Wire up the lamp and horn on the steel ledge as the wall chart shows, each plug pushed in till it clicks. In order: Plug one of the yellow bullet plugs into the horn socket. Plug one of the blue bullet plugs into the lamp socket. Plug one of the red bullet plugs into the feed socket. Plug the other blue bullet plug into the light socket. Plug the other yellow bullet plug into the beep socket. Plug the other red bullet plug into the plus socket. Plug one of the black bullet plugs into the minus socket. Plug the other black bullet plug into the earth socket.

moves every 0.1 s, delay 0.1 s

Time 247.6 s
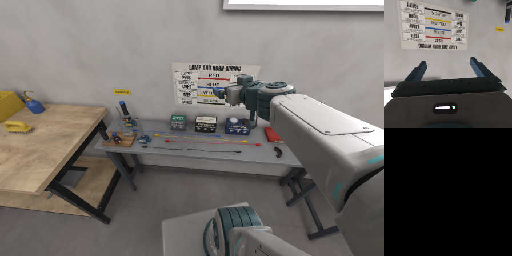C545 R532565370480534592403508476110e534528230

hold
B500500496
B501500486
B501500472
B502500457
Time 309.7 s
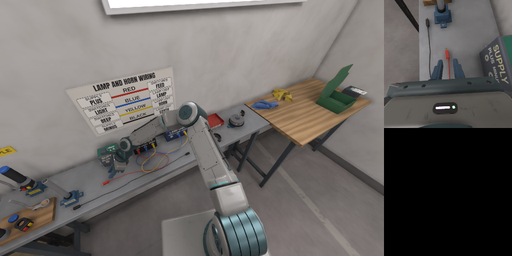C545 R388680341442575468451500587025e499592357

R497507496
R499503498500499500500
hold
hold
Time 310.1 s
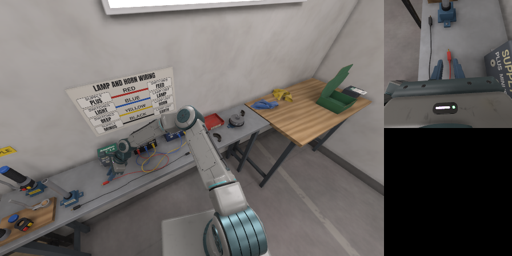C545 R387682340443575466448500586025e497595357

R500500501
hold
R499501500
R496505498500499500500
R493510497
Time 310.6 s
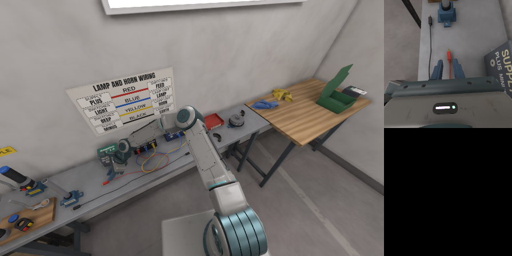C545 R386682340443575466448500586025e496596357

R489515495500499500500
R486517494500499500500
R488516494500499500500
R492511495
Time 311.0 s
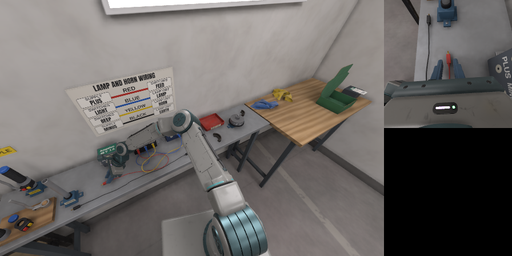C545 R381689338444575464447501585025e491602356

R496505497
hold
hold
R500499500500500500475
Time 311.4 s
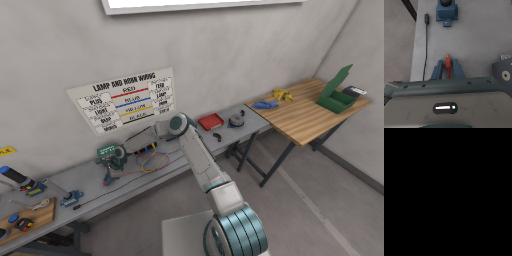C545 R380691337444575464447500585025e490603355

hold
R500500500
hold
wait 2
R502494501
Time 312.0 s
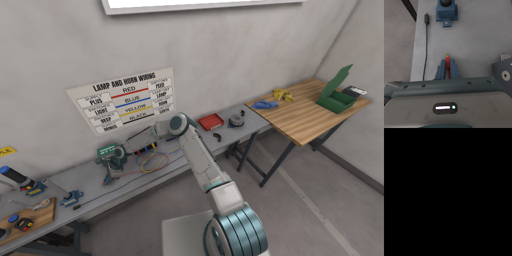C545 R380691337444575464447500585011e490603355

R503488503500502500500
R503481505500507500500
R502480506500512500500
R500483506500516500500
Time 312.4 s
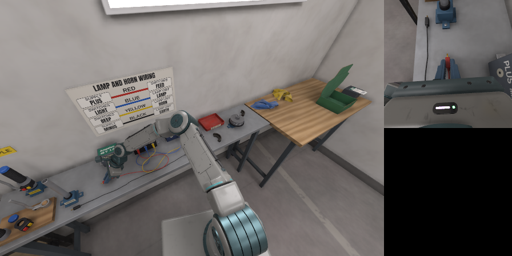C545 R381685338442575468452500588011e492595354

R499489506500518500500
R499492506500519500500
R499492506501520500500
R499492506501520500500
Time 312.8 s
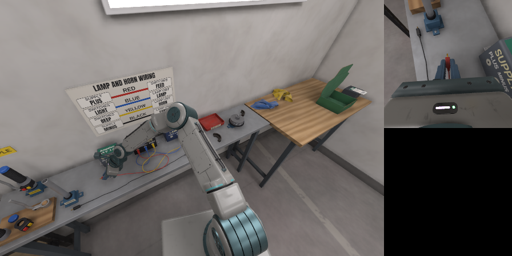C545 R380681341435574486480501598011e488581348

R499493506501520500500
R499494507500519500500
R499494507500519500500
R500495507500520499500
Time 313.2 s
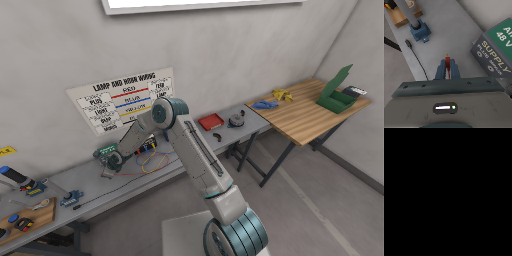C545 R380678344433574504507501600011e479569336

R500495506501520499500
R500496506501520500500
R500498507501520500500
R500500507501520500500
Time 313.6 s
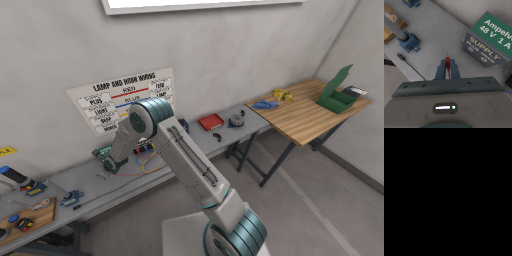C545 R380677346437575520531501595011e468562320

R500501505501519500500
R501501505500519500500
R502502506500520499500
R502503506500520499500
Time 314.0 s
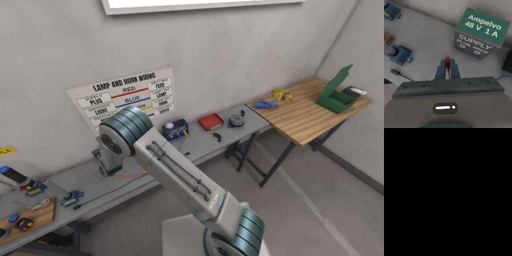C545 R380677349444575537556501583011e458562303

R501504505501520499500
R502505506501520499500
R501506507501520500500
R498508511501518500500
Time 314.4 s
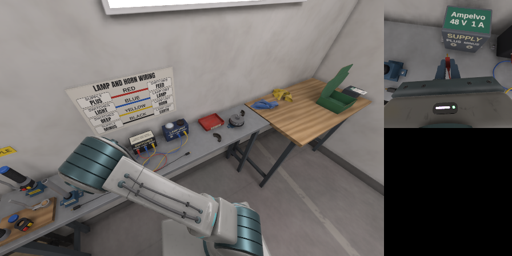C545 R381679351458575551577500564011e446570280

R495509514501515500500e473555444
R493509513501509500500e481547464
R493507510500504500500e490529487
R497504508
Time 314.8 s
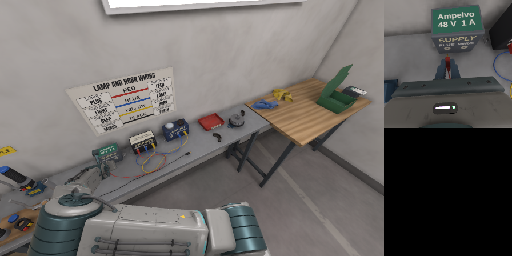C545 R379683356467575558587500549011e439587265

hold
R500501501
hold
hold
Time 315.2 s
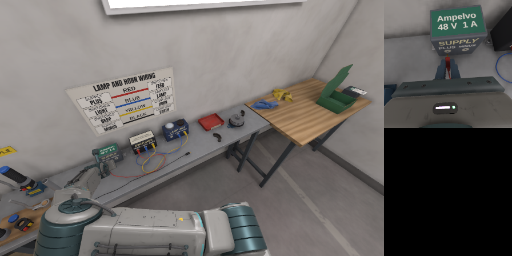C545 R378684358468575558588500548011e438588266

R500500501
R500501502501500500500
R499501504
R498501505
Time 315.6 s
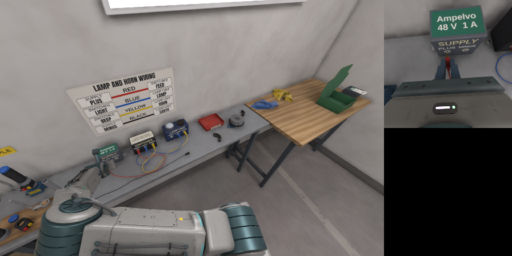C545 R378684358468575558588500548011e438589266

R498499506
R498500505
R497500506
R497500507
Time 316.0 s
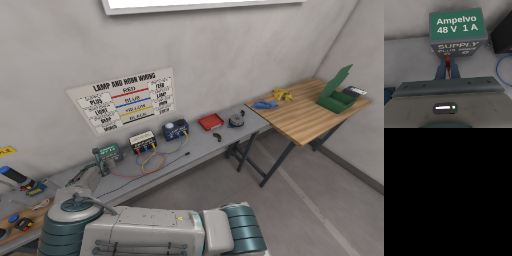C545 R377684360468575558588500548011e437590267

R496500508
R496500508
R495500509
R494500510
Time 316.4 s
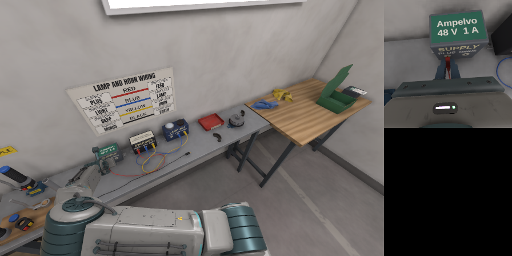C545 R376684362468575558588500548011e437592269

R494500510
R500501501500500500500
R500500501501500501500
hold
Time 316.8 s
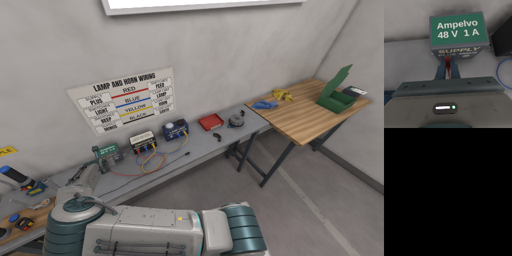C545 R376684362469576557588500548011e437591268

hold
hold
R500500501501500500500
hold
R501500500
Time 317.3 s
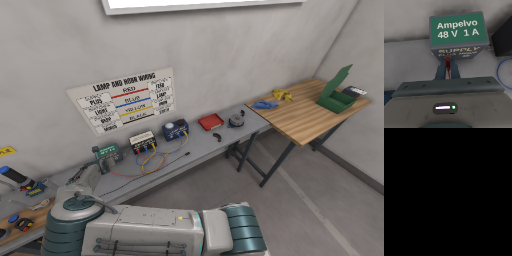C545 R376684361468575558587500549011e437591268

hold
R501500499
hold
hold
R501500499500500500514
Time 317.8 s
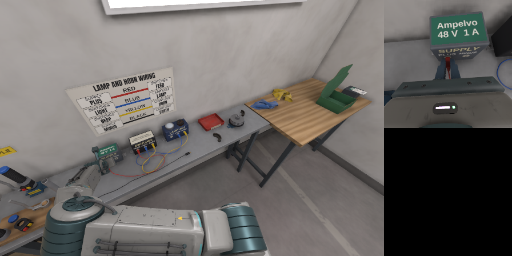C545 R376684361468575558587500549011e437591268

hold
hold
hold
R501499499
R502495496
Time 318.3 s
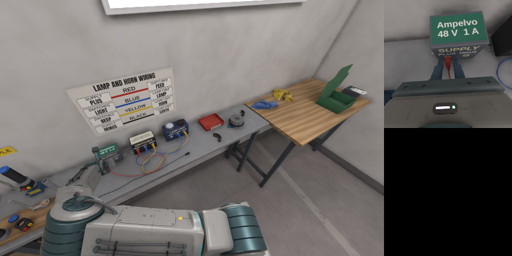C545 R377684361468575558587500549025e437591268

R504491492500499500500
R506486484500496500500
R506486477499492500500
R505490472499487500500
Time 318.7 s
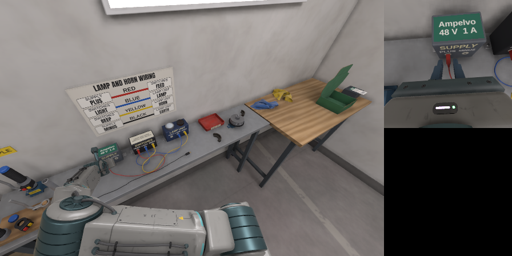C545 R378680356466575557585500552025e441580269

R502495470500483500493
R499495469500481500500
R498494468500480500500
R498495467499480500500
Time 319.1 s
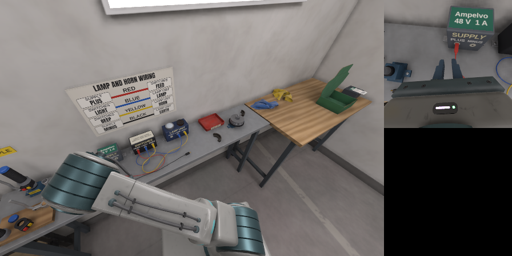C545 R379677342452575546568499573018e452563288

R498496468499480501500
R498498471499480501500
R497500473499480500500
R496502476499481500500
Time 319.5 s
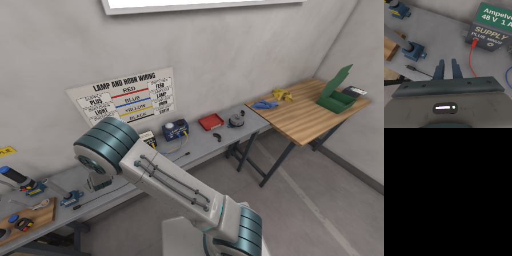C545 R378675330440574531546500589018e460558300

R495502478500481500500
R494503480500481500500
R493504481499480500500
R493505484499480500500
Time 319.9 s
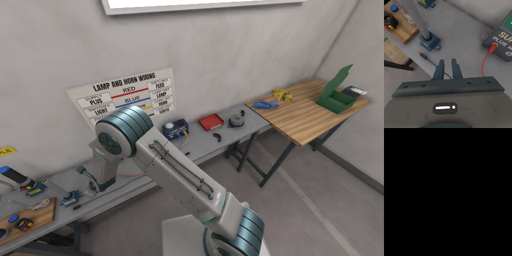C545 R375676322435574516523499597018e464560311

R493505486499481500500
R492506487499481500500
R490506487500480500500
R490506490500480501500
